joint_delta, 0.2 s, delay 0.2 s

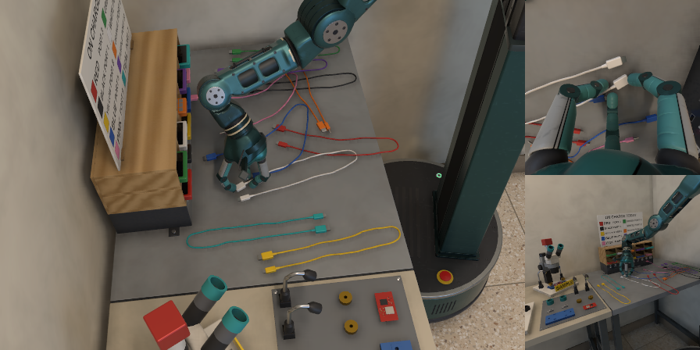R joints -30 42 35 32 -98 50, 459 289 19, 5 5 -100, 93 -38 3, 28, tips 0 -16 153, 30 17 152, -13 8 153. Torso joints 703. Base. Camera 245 1081 1058, 13 -61 -78, -99 -14 -6

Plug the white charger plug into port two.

R499506481499512494501i499500501m500500500
